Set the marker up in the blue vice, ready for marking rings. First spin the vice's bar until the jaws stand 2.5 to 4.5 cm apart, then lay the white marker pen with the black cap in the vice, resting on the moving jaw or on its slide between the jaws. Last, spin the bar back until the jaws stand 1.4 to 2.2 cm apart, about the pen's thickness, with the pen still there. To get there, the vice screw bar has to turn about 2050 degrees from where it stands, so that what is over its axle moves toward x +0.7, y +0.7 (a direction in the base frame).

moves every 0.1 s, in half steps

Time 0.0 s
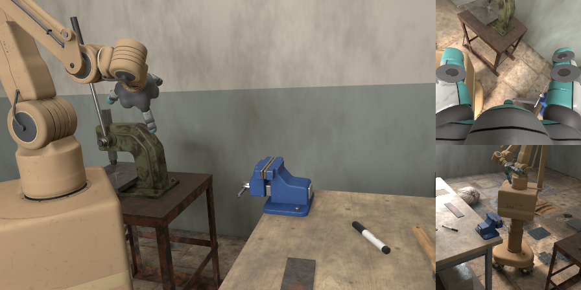C514 R446528498487552585598517504133t500420620i570540620m430540620e369445481

Rm498501499
Rm492505494
Rm493504495
Rm494504495
Rm493504494
Rm493504493
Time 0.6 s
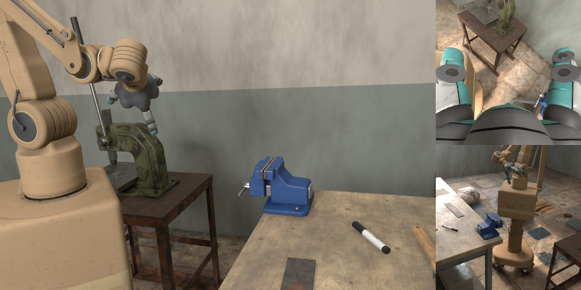C514 R446528498487552585598517504133t500420620i570540620m423544614e369445481

Rm493504493
hold
hold
hold
R506500506494498496500
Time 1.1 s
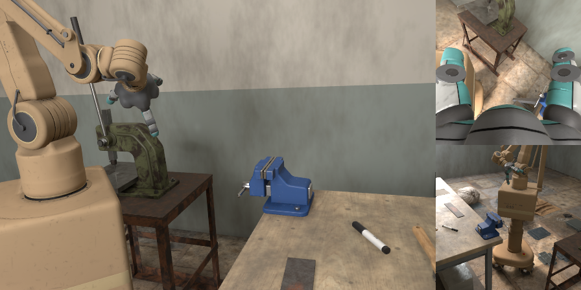C514 R446528498487552585598517504133t500420620i570540620m417548608e369445481

R514500512486494490500
R521500519478492485500
R525500523475490481500
R527500525473488479500
R527502527473488479500
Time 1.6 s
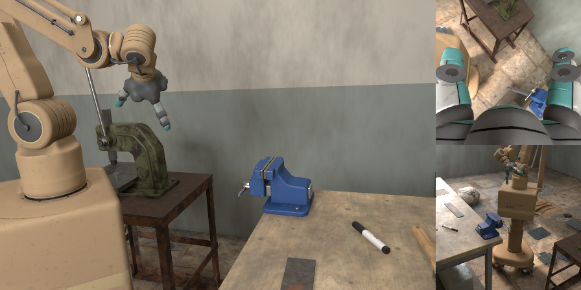C514 R452529503489568572599505510133t500420620i570540620m417548608e363447477

R529502527473490479500
R529502525473490479500
R529502525473490479500
R529500525473490479500
R527500525473490479500
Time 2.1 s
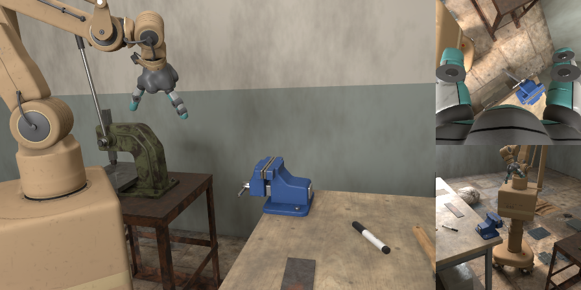C514 R459529510497586551597491521133t500420620i570540620m417548608e361447470

R527502527473488479500
R527502527473488479500
R529500525473490479500
R527500525473490479500
R527502527473488479500
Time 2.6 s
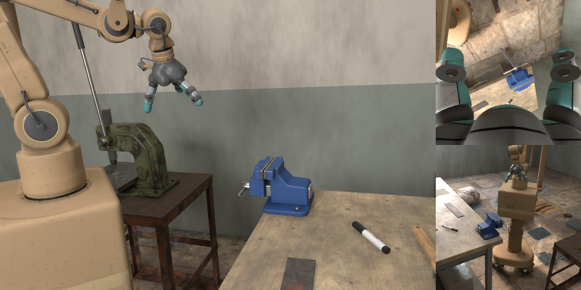C514 R467530516510596528592480535133t500420620i570540620m417548608e366446464

R529502527473488479500
R529502525473488479500
R527502525473490481500
R527502527473490481500
R527502527473488479500
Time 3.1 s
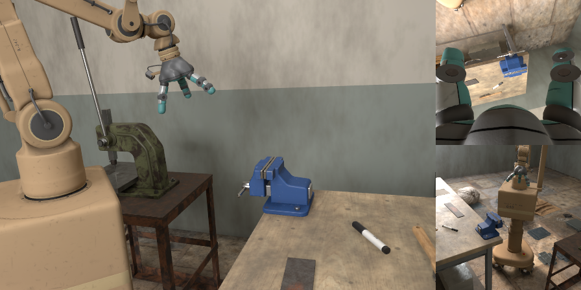C514 R475531523526597504583476550133t500420620i570540620m417548608e376444464

R527502525473488479500
R527500525473488479500
R527502525473490481500
R521502521478492485500
R514500512486494490500
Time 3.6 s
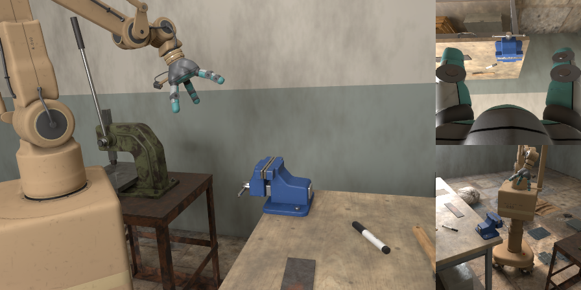C514 R482531530542589485573476564133t500420620i570540620m417548608e387442470

R506498504
R500500502
hold
hold
hold
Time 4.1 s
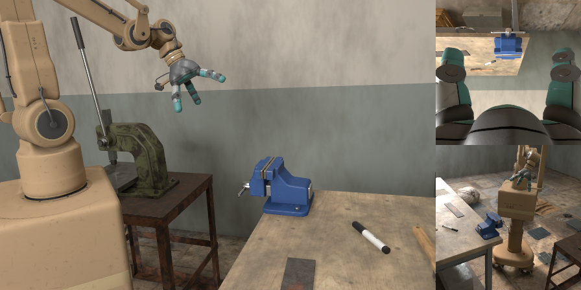C514 R483531531545588484572476566133t500420620i570540620m417548608e388442471

R500504498
R500514498e500516500
R500526500e498530498
R500536500e500540500
R500544500e502542502
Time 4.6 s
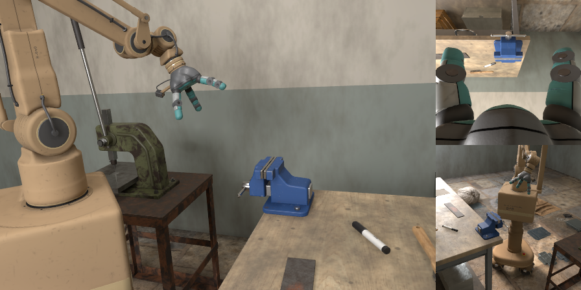C514 R483538531545588484572476566133t500420620i570540620m417548608e388448471

R500554500e504544504
R500552500e504544504
R500544500e502542500
R500538500e498542498
R500542500e500542500
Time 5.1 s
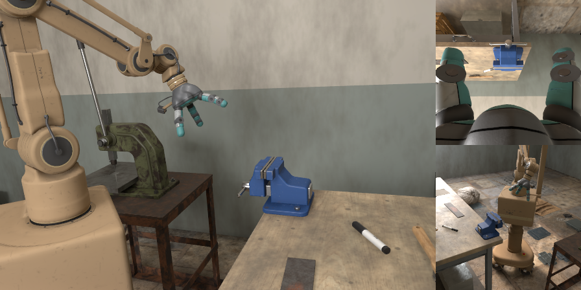C514 R483551531545588484572476566133t500420620i570540620m417548608e388459472

R500542500e500542500
R500540500e500542500
R498538498e498542498
R498540498e498542498
R500542500e500542500
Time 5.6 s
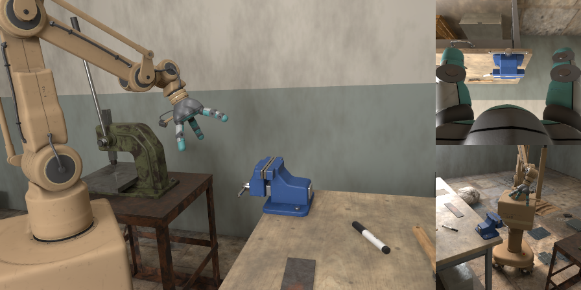C514 R483562530545588484572476566133t500420620i570540620m417548608e388470472

R500542500e502542502
R500540500e500542500
R500540500e500542500
R500542500e500542500
R500542500e500542500
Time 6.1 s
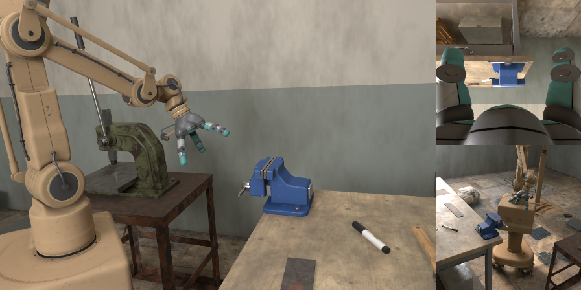C514 R483573531545588484572476566133t500420620i570540620m417548608e388481472

R500540500e500542500
R500536500e498542498
R500530500e496542496
R500520500e494532496
Re498516498
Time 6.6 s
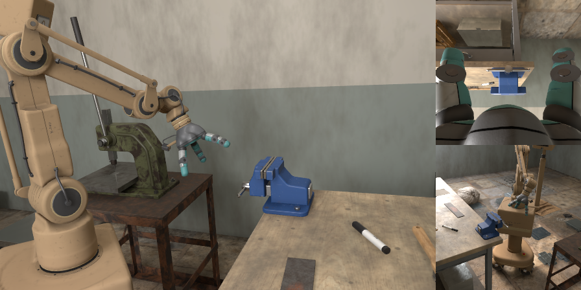C514 R483581531545588484572476566133t500420620i570540620m417548608e388492471

hold
R500502498
hold
hold
R506520506
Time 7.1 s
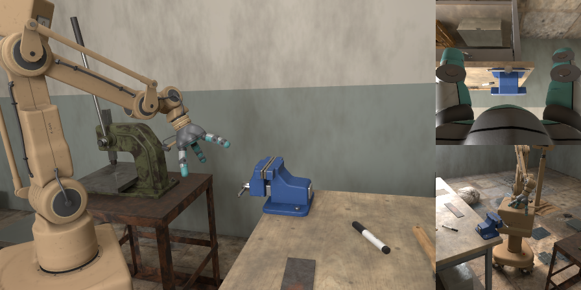C514 R483581531545588484572476566133t500420620i570540620m417548608e388492471

R516542514
R527562523
R535574527500502500500
R541578525
R548570517
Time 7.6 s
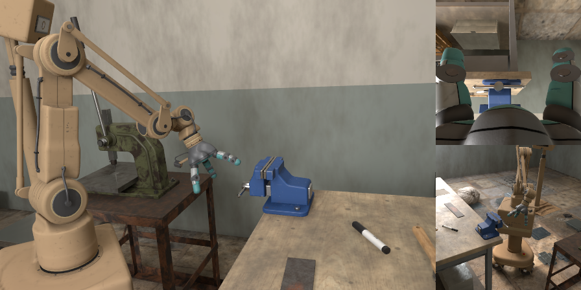C514 R492599537545588483572476565133t500420620i570540620m417548608e402494485

R552542501500500500500
R550518491
R536526505
R521554523
R507584520
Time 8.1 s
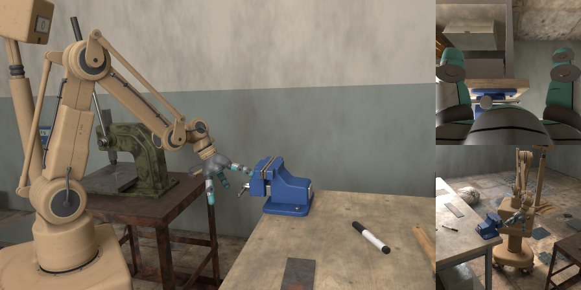C514 R501611539545588483572476565133t500420620i570540620m416548608e415499495

R496598496
R481596457
R472578425m504498503
R461534403
R457490397m505497504
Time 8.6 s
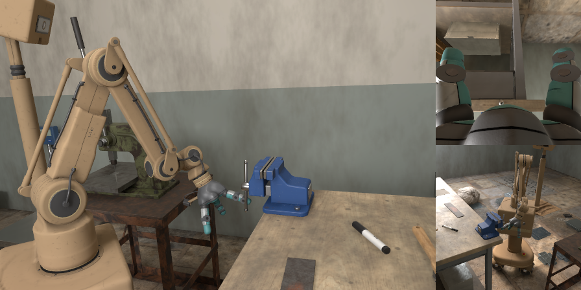C514 R495628524546587483570476567133t500420620i570540620m417548608e425504500

R462444411m504497503
R474412435m501500500
R491394476m494504495
R508394514m491505494
R524414557m489506493
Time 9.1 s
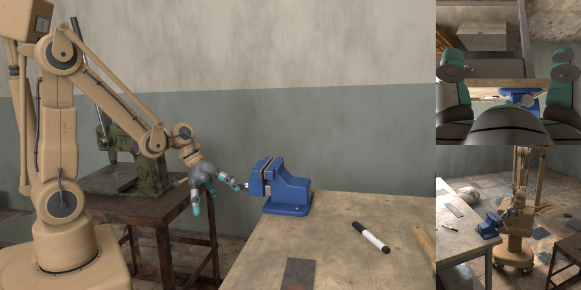C514 R491605517544588483573477565133t500420620i570540620m431540618e403494482

R536444587m487507491
R541488605
R543532607
R534572583m488507492
R521600547
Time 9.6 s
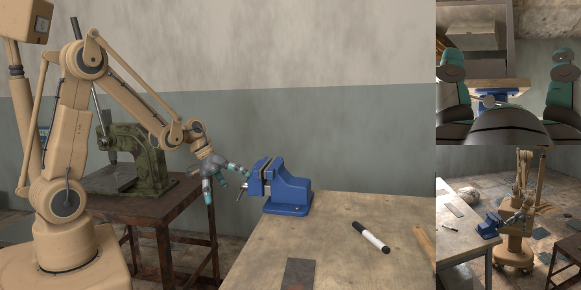C514 R499611539546587482573475563133t500420620i570540620m417548608e414498495

R502606494m495503496
R483596456m498501498
R468568421m502499502
R461532401m504498504
R459482399m504498504
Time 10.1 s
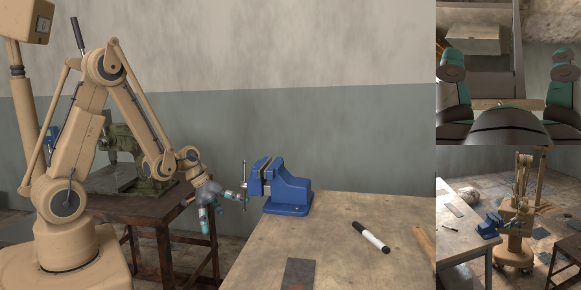C514 R493628524546587483570476567133t500420620i570540620m414550606e424503501

R463442409
R476408441m502499501
R493392478m500500499
R509396522
R524414559m491505493
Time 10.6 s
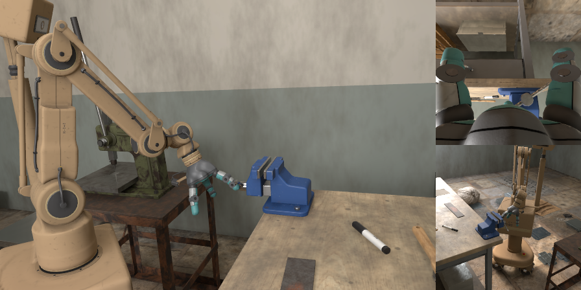C514 R490605518544588483573477565133t500420620i570540620m431540618e402494482

R535450591
R543490607m487508491
R543540603m487507491
R534578581m489506492
R517600536
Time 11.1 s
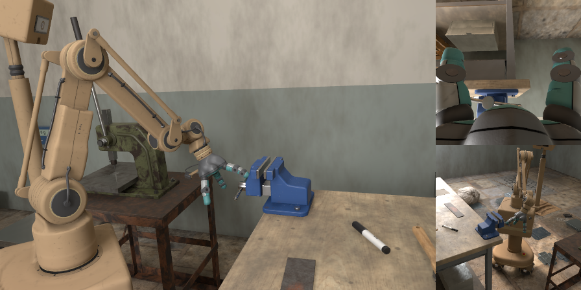C514 R498612540546587482573475563133t500420620i570540620m417548608e414498495

R500606492m496502497
R481592449m496502497
R470568419
R461522401m501500501
R459478395
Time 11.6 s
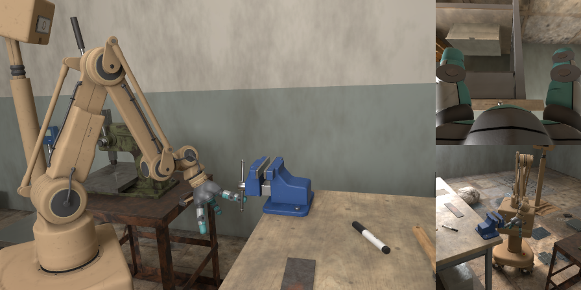C514 R492627525546587483570476567133t500420620i570540620m413550604e423503501

R466436413
R476404439m501499501
R494392486m499500498
R507396520m497502496
R511432524m496503495
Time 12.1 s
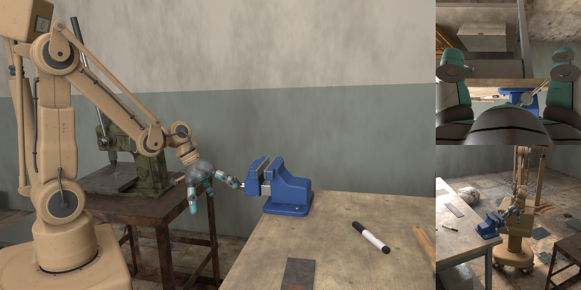C514 R489605518544588483572477565133t500420620i570540620m427542616e401493481

Rm491505493
Rm491505493
hold
Rm494503495
Rm495503496
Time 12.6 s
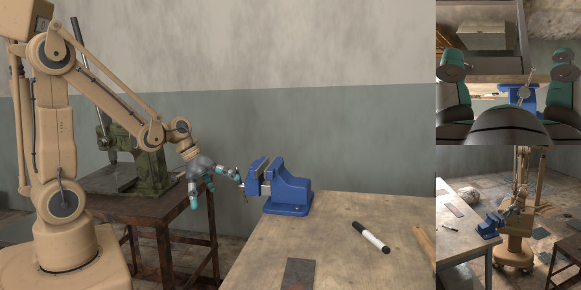C514 R489603518545588483572476565133t500420620i570540620m419547610e399493480

Rm495503496
R500498502m495503496
R509492524m496502496
R524478565m498501498
R535490595
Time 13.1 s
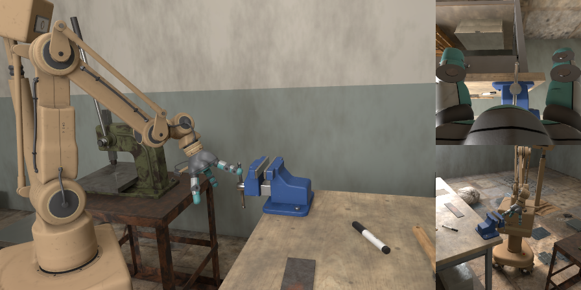C514 R492601526544588483573475563133t500420620i570540620m416548608e401493482

R537526603m497502496
R530566585
R518596555m497502496
R502606512
R485602470
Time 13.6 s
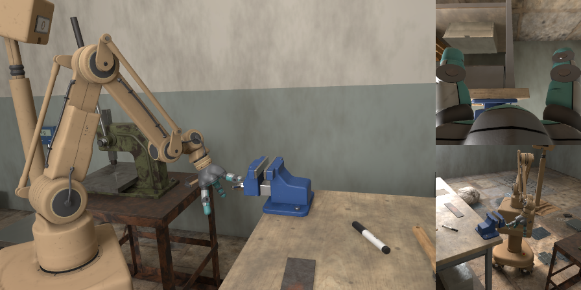C514 R496620539547587483572474565133t500420620i570540620m409552600e419501500

R472578431
R461544403
R457496397
R461452401m502499503
R470418429
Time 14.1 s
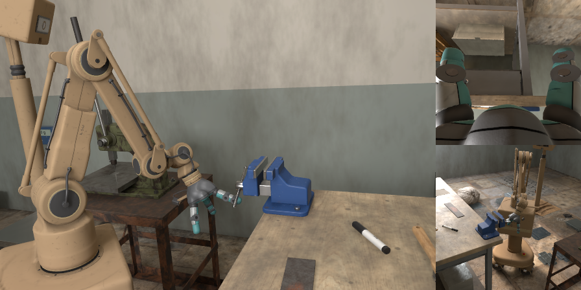C514 R488622518545588483571477567133t500420620i570540620m417548609e417499494

R485394468m497502496
R504394514m496502496
R520408555m496502495
R534442585m496502495
R539482603m495503494
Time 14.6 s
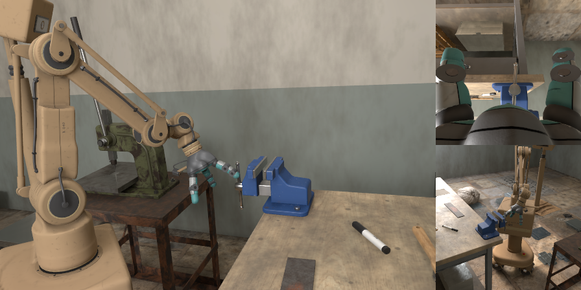C514 R491601527543588483574476563133t500420620i570540620m425544614e401493482

R539528601m495503495
R532570587m493504494
R519598551m495503496
R502610504m496502497
R485600462m496502497
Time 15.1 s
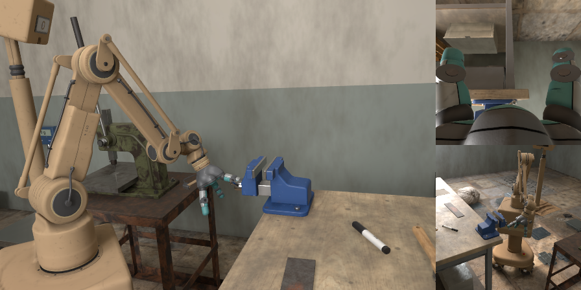C514 R495621540547587482572474565133t500420620i570540620m415549606e418501501

R470576425m497502498
R463536405m500500501
R459490395m504498504
R463446405m502499502
R472412429m501499501
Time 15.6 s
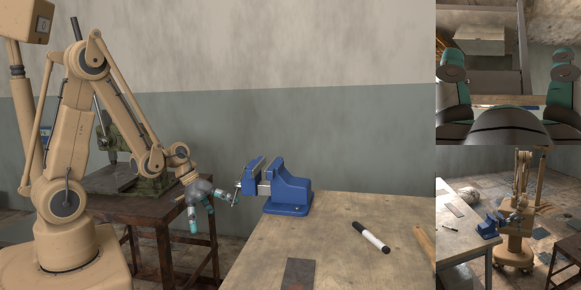C514 R486621518545588483571477567133t500420620i570540620m419547611e416498494

R489396474m500500499
R507394518m498501497
R524414559m497502496
R536446589m491505493
R541490603
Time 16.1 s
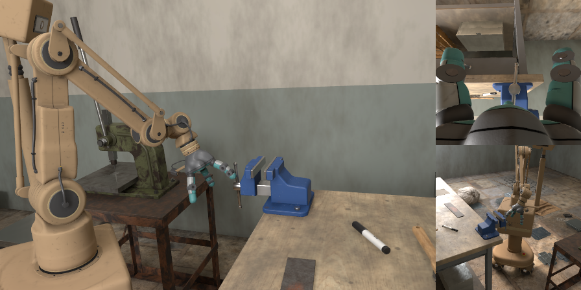C514 R489601528544588483574476563133t500420620i570540620m430541617e400493482

R543534603498496498500
R534574581
R521602547m491505494
R502608498m495503496
R483600456m497502497
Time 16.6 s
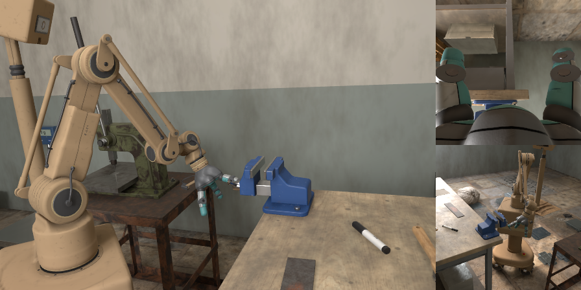C514 R493622540547586482572474565133t500420620i570540620m412551604e418501501

R470570421m501499501
R461532399m504498504
R459486397
R463442409m504498503
R476410441m503498502
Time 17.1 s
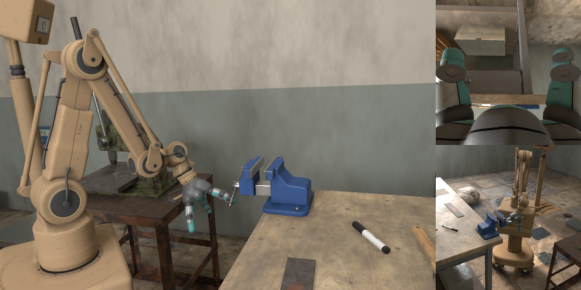C514 R484620518545587483571477567133t500420620i570540620m422545612e414498493

R493394478m500500499
R506402510m495503496
R513428528m490506493
R505458530m488507492
R487480524m488507491
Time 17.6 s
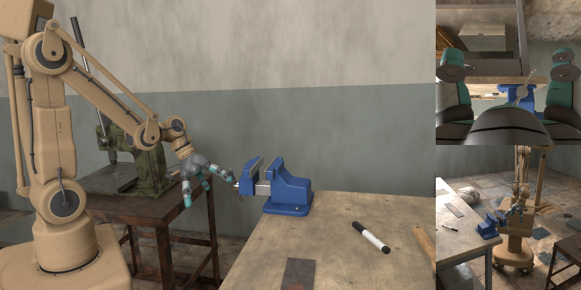C514 R484602522544588483573476565133t500420620i570540620m424544614e397493479

R467490519m489507491
R449490521m492504493
R445478518m496502497
R454460517m499500499
R470460511
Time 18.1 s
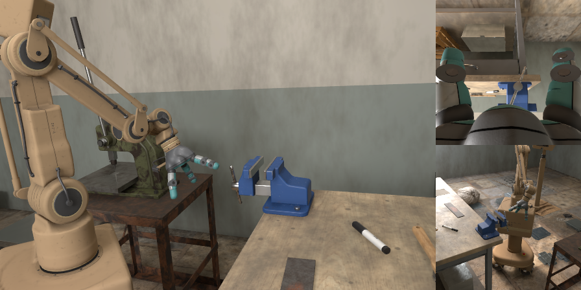C514 R472596527545588483572476565133t500420620i570540620m415549607e389492473

R486478504
hold
R502500500
hold
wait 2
Rm502499502
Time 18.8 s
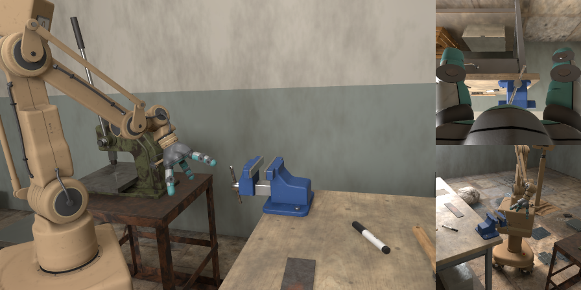C514 R472594527545588483572476565133t500420620i570540620m416548608e387492470

Rm506496506
Rm511494510
Rm513493510
Rm510494508
hold
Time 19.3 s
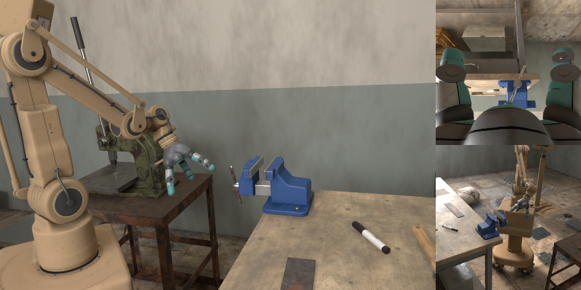C514 R472594527545588483572476565133t500420620i570540620m428542618e387492470

hold
hold
R516486490500504500500t500502500i499499500m503498501
R537470479500510500500t500505500i496497500m505497500
R557454468500516500500t500508500i493496500m507496500
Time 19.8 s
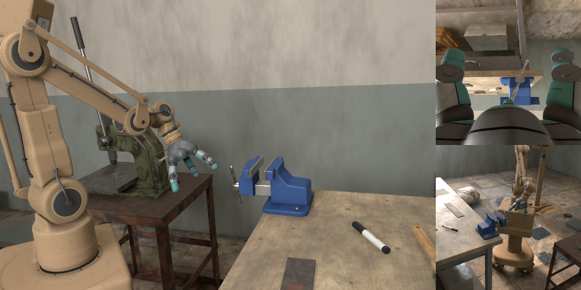C514 R477590524544588481575476561133t500423620i567538620m434538620e387493470

R569444460500518500500t500510499i491495499m508495499
R575440456500520500500t500511499i491495499m509495499
R575438454498520498500t500511500i491495500m509495500
R575438456498520498500t500511500i491495500m509495500
R575438456498520498500t500511500i490494500m510494500
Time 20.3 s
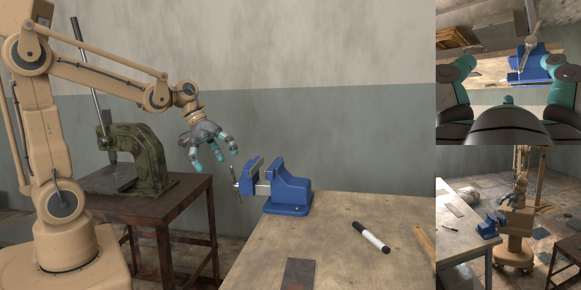C514 R496574513539588473585476547102t500439620i554531620m446531620e388492472

R577440454498520498500t500512500i490494500m510494500
R577442454498520498500t500512500i490494500m510494500
R579446454498522498500t500512498i490494499m510494499
R581454452498524498500t500512495i490494496m510494496
R587468450500524498500t500512493i490494494m510494494
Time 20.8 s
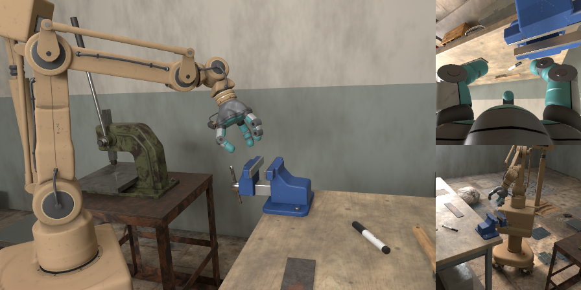C514 R518560500533588465593476529069t500457617i539523618m461523618e399493478

R589484448500524498500t500511492i490494492m510494492
R591504449498524498500t500511494i490494493m510494493
R589520448498524498500t500504496i490494495m510494495
R585538450498522500500t500504498i496498497m504498497
R579548454500522500500t500504500i497498499m503498499
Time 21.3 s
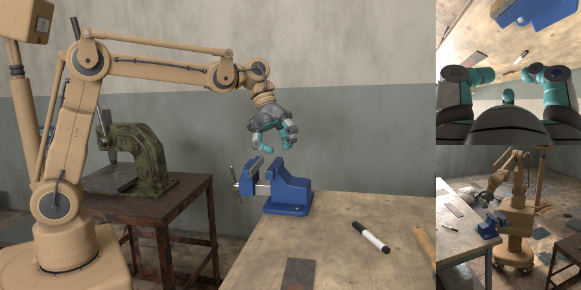C514 R541565486525587458597476508043t500468609i528516610m472516610e421498482

R577556456500520498500t500501500i499499499m502499499
R573562456498520498500t500502499i496498498m504497498
R573564458498520498500t500501500i499499500m501499500
R573562458500520500500t500502499i498499499m502499499
R573562458500520500500t500504498i496498498m504498498
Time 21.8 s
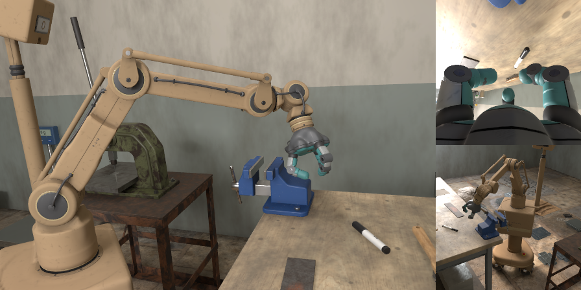C514 R561582475517587454596476490038t500471609i525515609m475515609e445511483

R573562456500520498500t500500501i500500501m500500501
R573562458500520498500t500499501
R569560460500518500500m498501501
R555546470500514500500
R537530479498510498500
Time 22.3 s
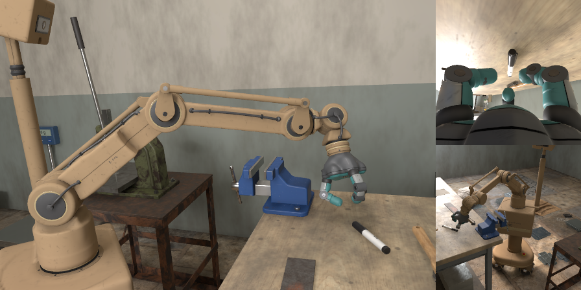C514 R578596465509587452593476474038t500470610i525515610m475515609e465532481

R514512488
R504502496
R500498500500500500500
hold
R500502498
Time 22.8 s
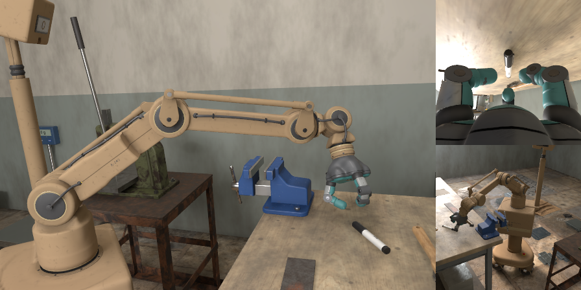C514 R580597464509587451593475473038t500470610i525515610m475515609e467536481

R500512490
R503524482
R505534476
R505538476
R504534484
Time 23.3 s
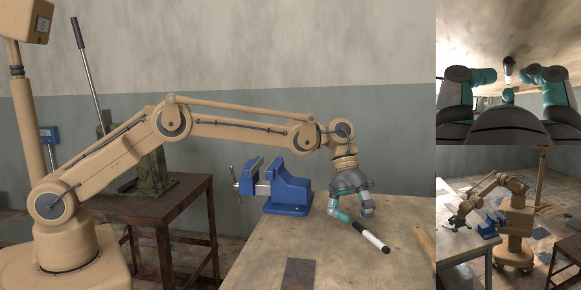C514 R581605459509587451593475473038t500470610i525515610m475515609e469538479

R502528494
R500520500
R498512500
hold
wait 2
R500502500t500502500i498499500m501499500
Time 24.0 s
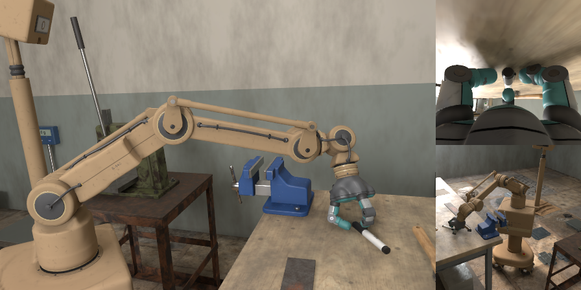C514 R581609459509587451593475473038t500470610i525515610m475515609e470540479

Rt500505500i495497500m504497500
R500504500t500508500i492496500m507496500
Rt500511500i489494502m511494503
Rt500502499i498499498m503498499
Rt500506496i492496493m508496493
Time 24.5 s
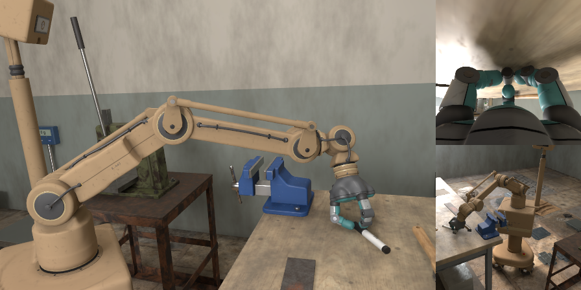C514 R581609459509587451593475473022t500478610i519511611m481511611e470540479

Rt500509491i487493484m513493485
Rt500512489i485491483m514492484
Rt500508493i489494489m507496493
Rt500508495i487493488m503498500
Rt500505498i490494492m497502506
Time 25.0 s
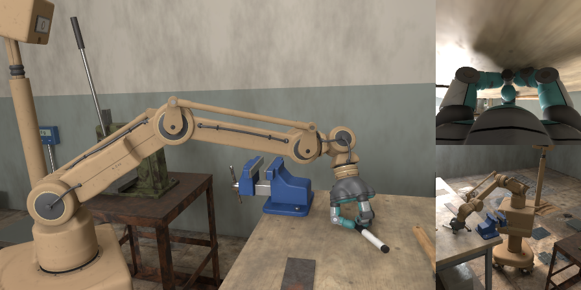C514 R581610459509587451593475473011t500481607i517510609m493504599e470540479

Rt500503499i493496494m495503507
hold
R500486500t500504497i492495492m498501502
R498466500i493496493m499501500
R492438500500494500500t500503498
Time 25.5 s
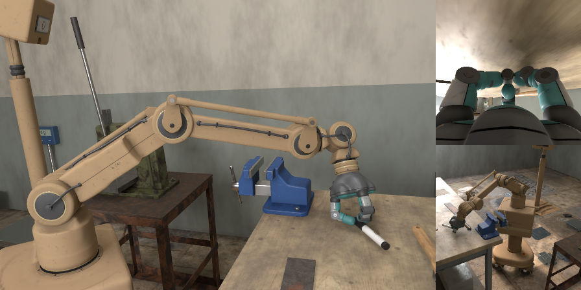C514 R581605459509587451593475473014t500481608i517510609m489506604e469539479

R486420502500486500500
R476438503500474500500m499500501
R468466507500466498500
R464484507500464498500
R464486507500462500500t500505496i491495492m501499499
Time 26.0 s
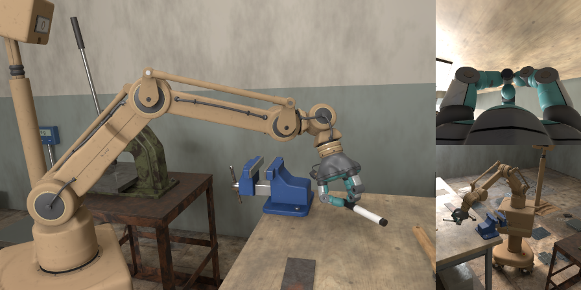C514 R574594460523587455597474499015t500480608i517510609m488507605e458523478

R466486507500462500500t500506495i490494490m503498497
R464486507500464500500t500507494i488494489m504498496
R464486507500464500500t500508493i487493487m505497495
R466486505500462500500t500509492i486492484m505497495
R466486505500462498500t500510492i485492483
